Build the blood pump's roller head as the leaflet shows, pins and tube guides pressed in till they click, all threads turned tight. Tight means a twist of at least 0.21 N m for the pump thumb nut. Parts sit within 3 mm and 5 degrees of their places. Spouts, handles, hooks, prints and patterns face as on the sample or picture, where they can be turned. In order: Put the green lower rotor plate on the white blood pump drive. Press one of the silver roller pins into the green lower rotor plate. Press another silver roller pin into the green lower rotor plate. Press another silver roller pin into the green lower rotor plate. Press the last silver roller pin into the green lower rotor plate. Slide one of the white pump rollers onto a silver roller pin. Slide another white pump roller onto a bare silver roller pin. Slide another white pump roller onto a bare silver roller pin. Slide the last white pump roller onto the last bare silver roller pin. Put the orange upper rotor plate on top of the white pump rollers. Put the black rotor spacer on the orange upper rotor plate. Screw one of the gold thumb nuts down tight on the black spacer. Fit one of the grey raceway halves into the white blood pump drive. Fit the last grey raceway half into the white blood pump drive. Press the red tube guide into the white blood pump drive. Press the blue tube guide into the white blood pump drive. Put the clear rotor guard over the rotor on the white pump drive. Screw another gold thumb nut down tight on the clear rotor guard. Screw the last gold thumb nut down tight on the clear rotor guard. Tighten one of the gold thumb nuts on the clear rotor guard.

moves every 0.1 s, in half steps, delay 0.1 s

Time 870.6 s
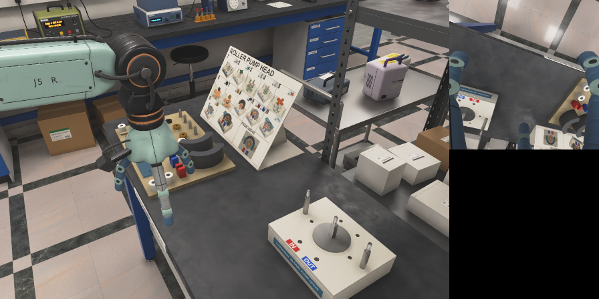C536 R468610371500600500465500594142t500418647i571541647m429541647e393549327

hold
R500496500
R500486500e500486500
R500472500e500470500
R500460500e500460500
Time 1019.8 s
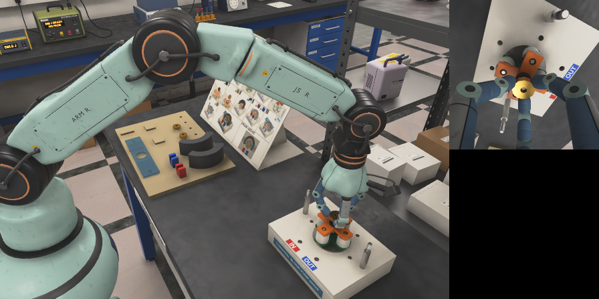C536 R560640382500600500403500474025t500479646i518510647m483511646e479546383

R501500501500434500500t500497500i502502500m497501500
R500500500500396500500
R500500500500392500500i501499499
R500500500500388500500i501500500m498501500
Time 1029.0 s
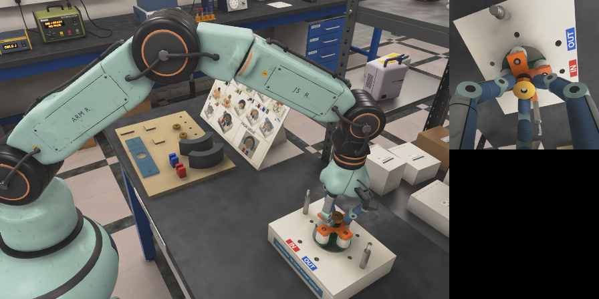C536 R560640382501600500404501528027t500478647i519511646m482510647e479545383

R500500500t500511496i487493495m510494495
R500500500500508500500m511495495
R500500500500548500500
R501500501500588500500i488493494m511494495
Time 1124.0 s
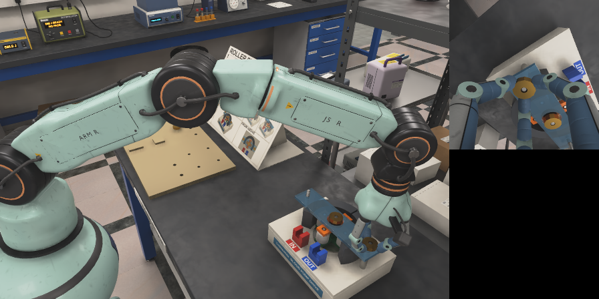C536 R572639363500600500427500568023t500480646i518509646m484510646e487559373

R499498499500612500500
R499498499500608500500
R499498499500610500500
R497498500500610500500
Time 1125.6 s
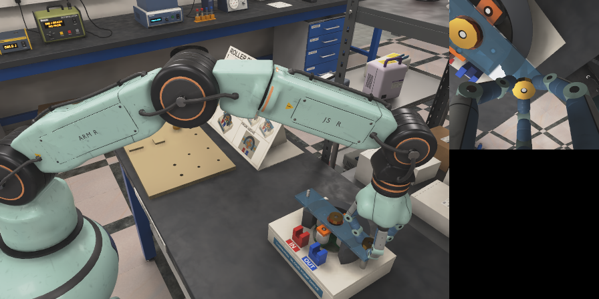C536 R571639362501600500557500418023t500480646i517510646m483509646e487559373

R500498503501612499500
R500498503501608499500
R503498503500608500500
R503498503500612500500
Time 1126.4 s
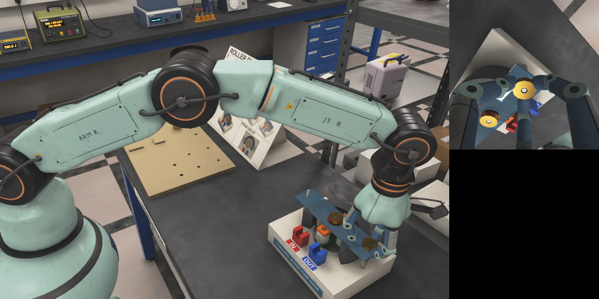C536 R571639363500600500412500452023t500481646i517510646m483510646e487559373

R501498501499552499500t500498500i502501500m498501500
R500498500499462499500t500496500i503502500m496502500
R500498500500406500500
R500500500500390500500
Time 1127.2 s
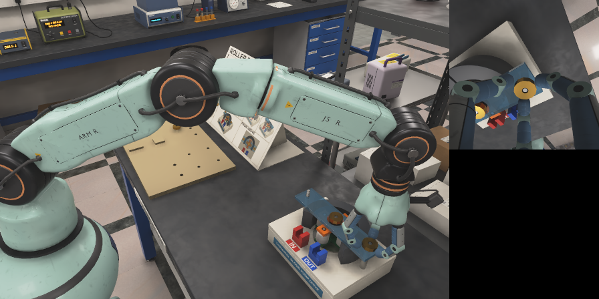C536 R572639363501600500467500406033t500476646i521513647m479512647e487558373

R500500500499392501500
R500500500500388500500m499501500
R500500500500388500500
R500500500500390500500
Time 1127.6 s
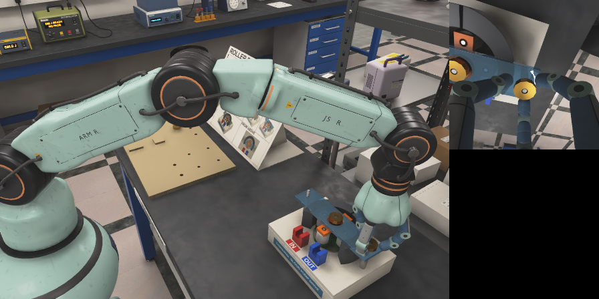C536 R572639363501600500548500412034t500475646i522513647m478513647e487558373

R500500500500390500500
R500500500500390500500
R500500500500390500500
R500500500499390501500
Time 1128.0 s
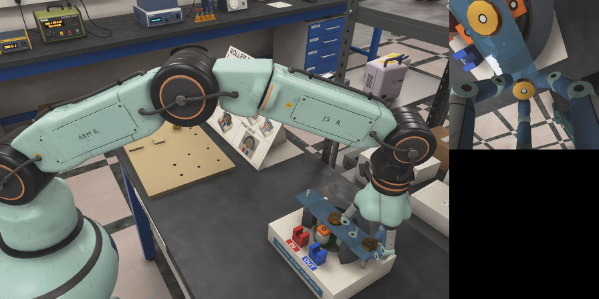C536 R572639363501600500597499477035t500475646i522513647m478513647e487558373

R500500500499392501500
R500500500500392500500
R500500500500390500500
R500500500500388500500
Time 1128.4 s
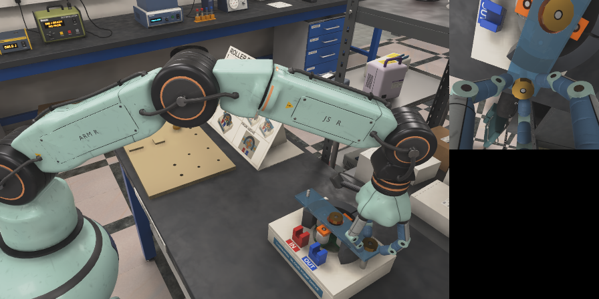C536 R572639363501600500583499556035t500475646i522513647m478513647e487559373

R500500500500390500500
R500500500500390500500
R500500500500388500500
R500500500499388499500
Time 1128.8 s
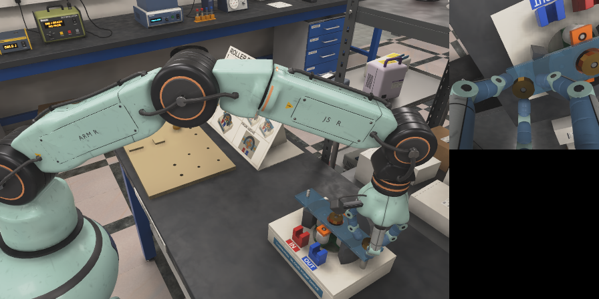C536 R572639363500600500514499599035t500475646i522513647m478513647e487559372

R500500500499390499500
R500500500499388501500t500501500i499499500m501499500
R500502500499390501500t500505500i495497500m505497500
R500502500500388500500
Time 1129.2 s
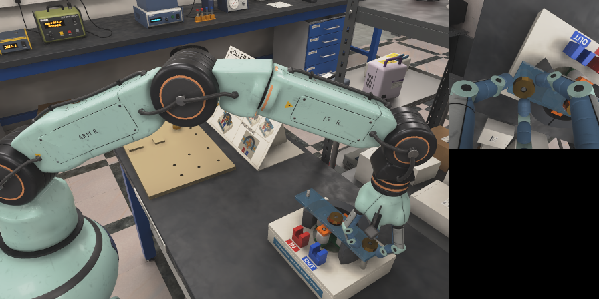C536 R572639363500600500436500576034t500475646i521512647m478513647e487559373

R500500500500418500500t500505500i495497500m505497500
R500500500500464500500t500501500i499499500m505497500
R500500500i499498499m501499499
Rt500506497i492494496m507496496
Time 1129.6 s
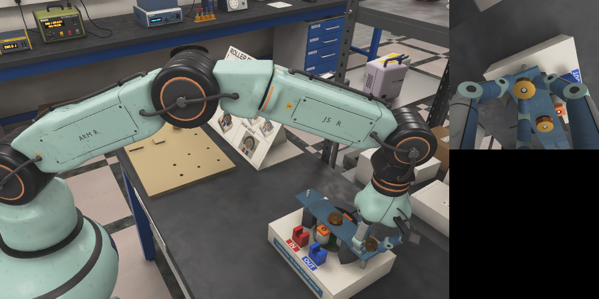C536 R571639363500600500407500538026t500479647i518512647m483510647e487559373

Rt500511495i487491493m512493493
R500500500500530500500
R500498500500574500500m511494495
R500498500500602500500m510493495
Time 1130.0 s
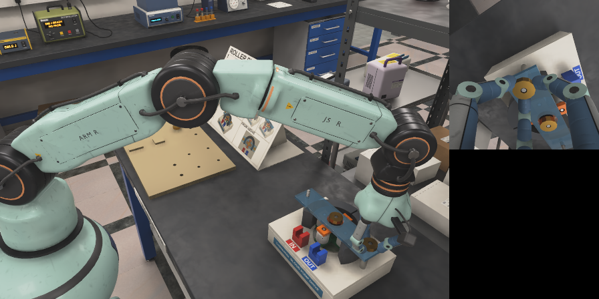C536 R571639363500600500420500560023t500480646i517510647m484510646e487559373

R500500500500612500500i487492494m511492495
R500498500500610500500t500511495i486491492m512491493
R500498500500608500500t500513495i484490492m514490493
R500500500500610500500t500514494i484490491m514490492
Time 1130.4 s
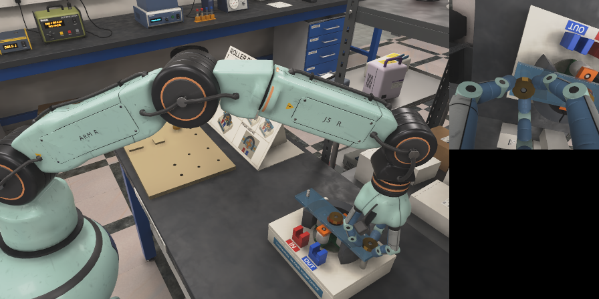C536 R572639363500600500491500600023t500480646i517510646m484510646e487559373

R500498500500612500500
R499498499500610500500
R499500499500610500500
R499498501500608500500
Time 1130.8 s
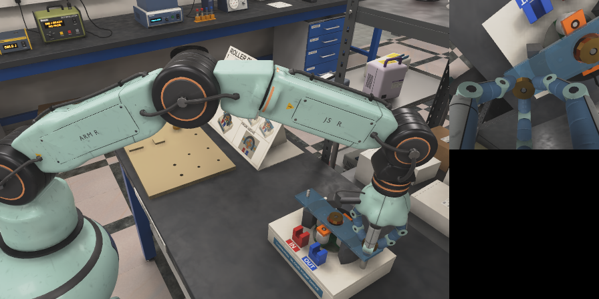C536 R572639363500600500569500573023t500480646i516510646m484510646e487559373

R499498501501610499500
R499500501501610499500
R499498501500610500500
R499498501500610500500
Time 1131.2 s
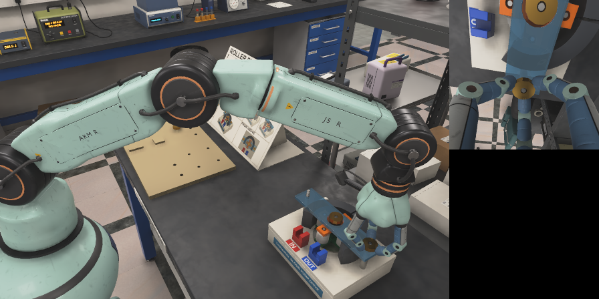C536 R572639362501600500600499498023t500480646i516511646m484510646e487559373

R499500501500610500500
R499498501501612499500
R500498503501612499500
R500498503500610500500t500513494m514489491
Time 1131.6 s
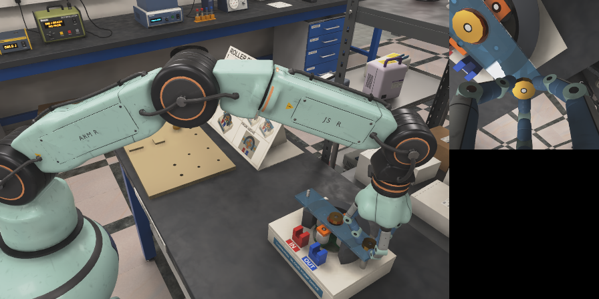C536 R572639362501600500565500424023t500480646i516511646m484510646e487559373

R500498503500610500500
R500500503501612499500
R500498503501612499500
R500498503500612500500
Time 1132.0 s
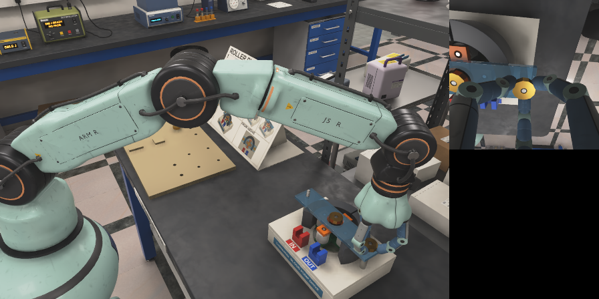C536 R571639362501600500488500401023t500480646i516511646m484510646e487559372

R500498503500612500500
R500498503500612500500
R501498501501610499500i486489492m513489492
R501498501501612499500t500506498i493495497m506495497
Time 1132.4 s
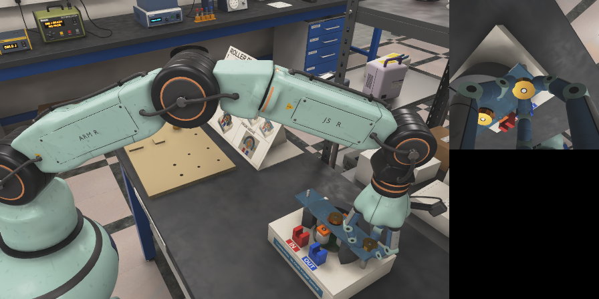C536 R571640363500600500418500443023t500480646i516511646m484510646e487559372

R501498501500608500500t500499500i500501500m500501500
R501498501500554500500t500498500i502501500m498501500
R501498501500464500500t500496500i503502500m496502500
R500498500500406500500
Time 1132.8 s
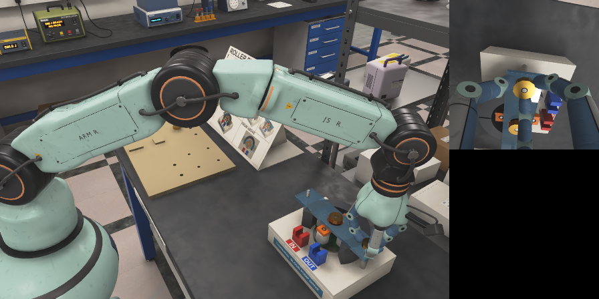C536 R572639363501600500404501471028t500478646i519513647m482511646e487559373

R500498500500392500500
R500498500499390499500i502500500
R500500500499388499500t500499500m498500500
R500500500499392501500
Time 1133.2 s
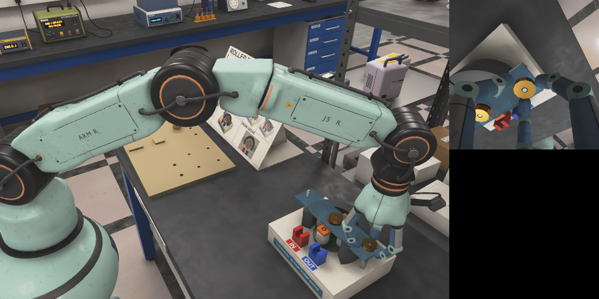C536 R572639363501600500457500410033t500476647i521513647m479513646e487558373

R500500500499390501500
R500500500500390500500
R500500500500390500500
R500500500500390500500
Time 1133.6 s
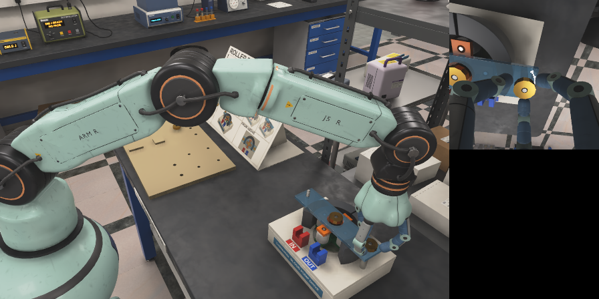C536 R572639363501600500539500408034t500475647i521513647m478512646e487558373

R500500500500392500500
R500500500500390500500
R500500500499388501500
R500500500499390501500
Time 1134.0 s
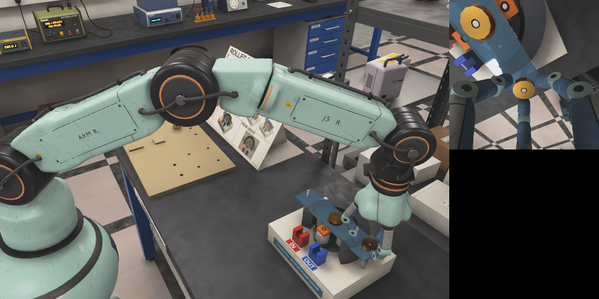C536 R572639363501600500594499465034t500475647i521513647m478512646e487558373

R500500500500388500500
R500500500500390500500
R500500500500390500500
R500500500500390500500
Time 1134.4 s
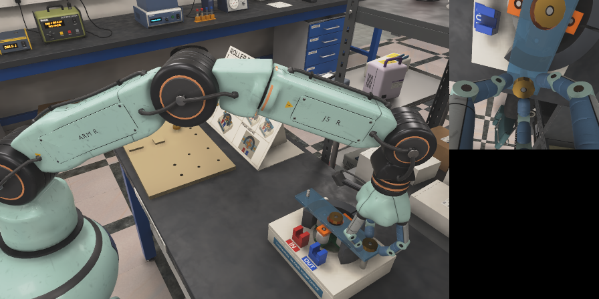C536 R572639363501600500588499547034t500475647i521513647m478512646e487558373

R500500500499388501500
R500500500499388501500
R500500500500390500500
R500500500500390500500
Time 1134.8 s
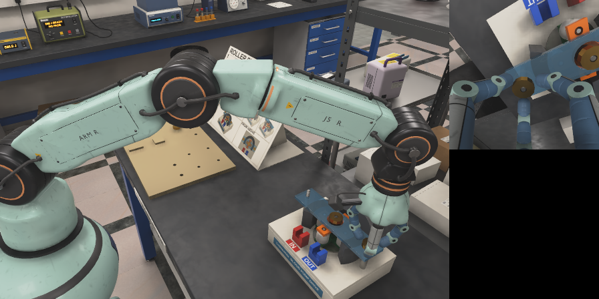C536 R572639363500600500524500597034t500475647i521513647m478512646e487559373

R500500500500388500500
R500502500500390500500
R500502500500390500500t500501500i498498500m501500500
R500502500499390499500t500505500i495496500m504498500
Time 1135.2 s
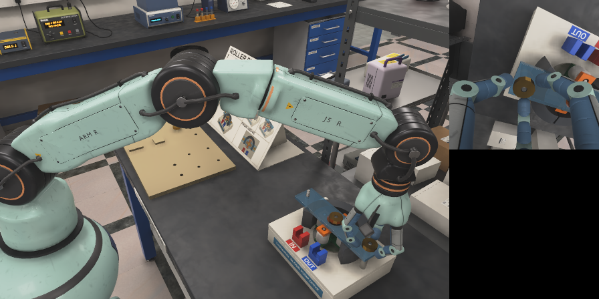C536 R572639363500600500444500583034t500475647i521513647m478512646e487559372

R500502500499388499500
R500500500500420500500t500505500i495497499m504498500
R500500500500464500500t500501500i499499499m504497500
Rm504498500
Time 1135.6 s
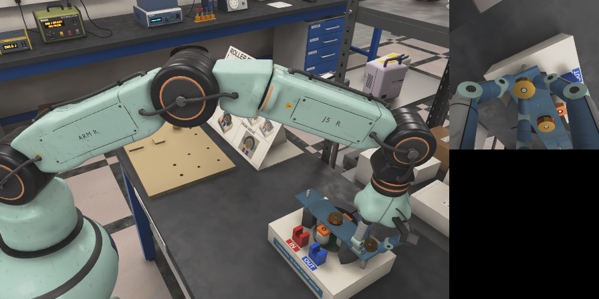C536 R571639363501600500408501538026t500479647i518512647m482510647e487559373

Rt500504499i496496498m503498499
R501502501500502500500t500509497i489492495m508496496
R500502500500530500500t500511495i486490493m511494494
R500500500500574500500
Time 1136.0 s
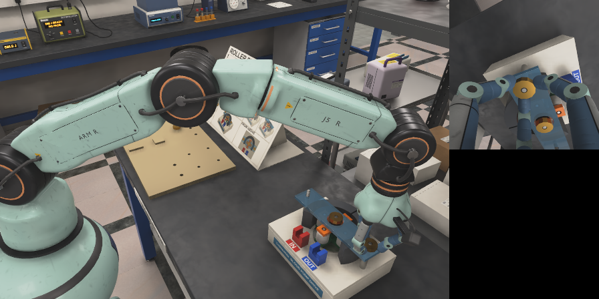C536 R571639363501600500411501547024t500480647i517511647m484510646e487558373

R500500500500600500500m509493495
R500500500500610500500t500511495i486492493m509492494
R500500500500612500500t500512495i484491492m511491493
R500500500500612500500t500513494i483490491m513490492
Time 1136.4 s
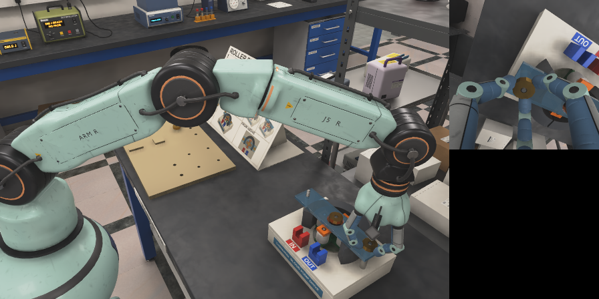C536 R572640363501600500471501596023t500480646i517511647m484510646e487559373

R500500500501612499500t500514494i483489491
R500500500501612499500
R500500500501610501500
R500500500501612501500
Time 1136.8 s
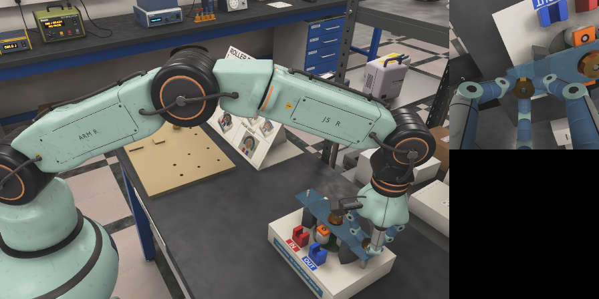C536 R572640363500600500552500586023t500480646i516510647m484510646e487559373

R500498500500610500500
R499498501500612500500
R499500501501612499500
R499500501501612499500
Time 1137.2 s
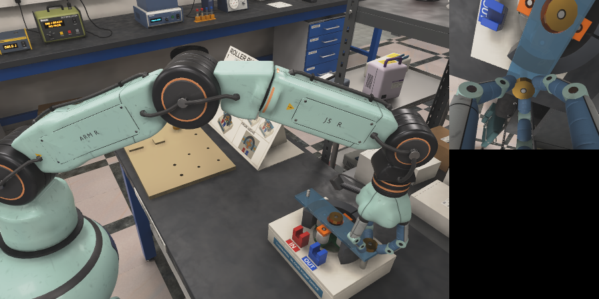C536 R572640363500600500598500519023t500480646i516511647m484510646e487559373

R499498501500610500500
R499498501500612500500
R499500501500610500500m514489492
R499500501500612500500
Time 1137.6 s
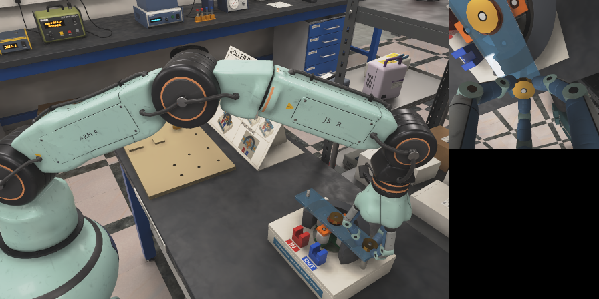C536 R572640362500600500580500440023t500480646i516511647m484510646e487559373

R500498503500612500500
R500498503501610499500
R500498503501612499500
R500500503500610500500
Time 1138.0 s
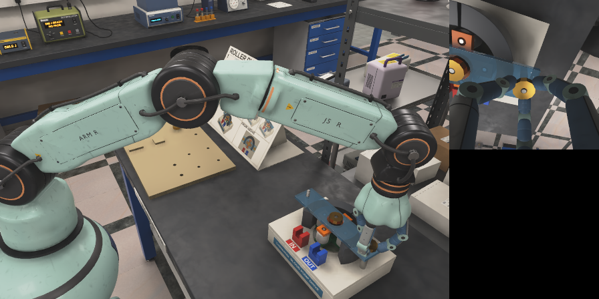C536 R571640362501600500509500400023t500481646i516511647m484510646e487559372

R500500503500612500500
R500498503500612500500
R501498501500610500500
R501498501500610500500t500513494i485489491m513489492
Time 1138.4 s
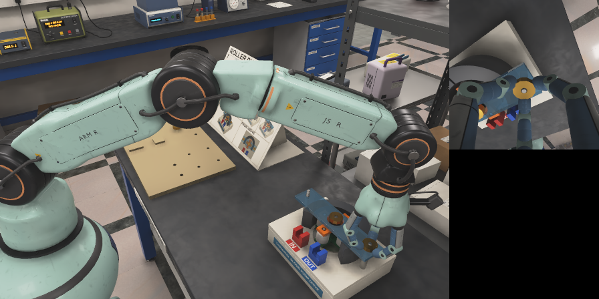C536 R571640363500600500432500427023t500481646i516511647m484510646e487559372

R500498503500610500500t500506498i492494497m506494497
R501498501500608500500t500499500i500500501m500501500
R501498501499552499500t500498500i502501500m498501500
R501498501499466499500t500496500i503502499m496502500
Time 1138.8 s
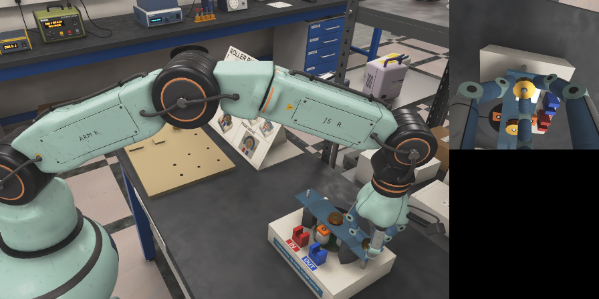C536 R572639363500600500401500485026t500479647i518512648m483512647e487559373

R500498500500406500500t500496500i503502499
R500498500500390500500
R500498500500388500500i502501500
R500498500500388500500i502500500m499500500
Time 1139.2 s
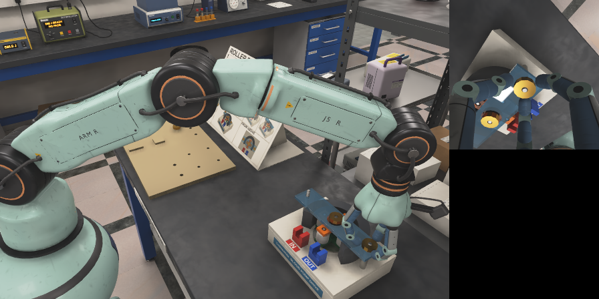C536 R572639363501600500440500420033t500475647i521514647m480513646e487558373

R500500500500392500500i501499500m498500500
R500502500500390500500t500502500i499498500m500499500
R500504500500392500500t500505500i495496500m504497500
R500504500499390501500t500505500m504498500
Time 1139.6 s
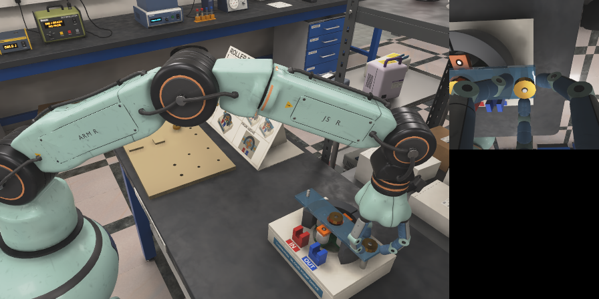C536 R572639363501600500518500402031t500477647i521512647m480512646e487558373

R500502500499448501500t500505500i495497500m504498500
R500500500500538500500t500501500i495497500m501500500
R500500500501594499500t500503498i495497497m504498498
R499502499501610499500t500508496i489495494m510493495
